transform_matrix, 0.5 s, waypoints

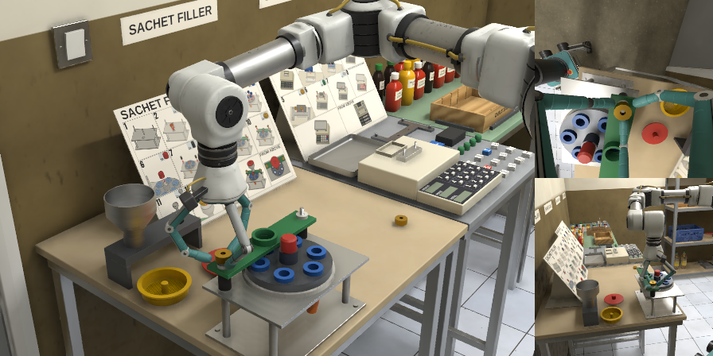R 503 -199 137, 0 0 -100, 65 -76 0, 33, tips 0 -22 168, 20 11 168, -20 11 168. Base. Camera 262 724 776, 16 -88 -44, -98 -17 -1
matrix: 0.761 0.649 -0.001 0.503 0.649 -0.761 -0.002 -0.199 -0.002 0.001 -1.000 0.137; gripper: 0.033; thumb: 0.000 -0.022 0.168; index: 0.020 0.011 0.168; middle: -0.020 0.011 0.168
base: 0.000 0.000 0.000

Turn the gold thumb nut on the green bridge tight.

matrix: -0.445 0.896 0.001 0.503 0.896 0.445 0.000 -0.200 0.000 0.001 -1.000 0.137; gripper: 0.022; thumb: 0.000 -0.017 0.168; index: 0.016 0.008 0.168; middle: -0.015 0.008 0.168
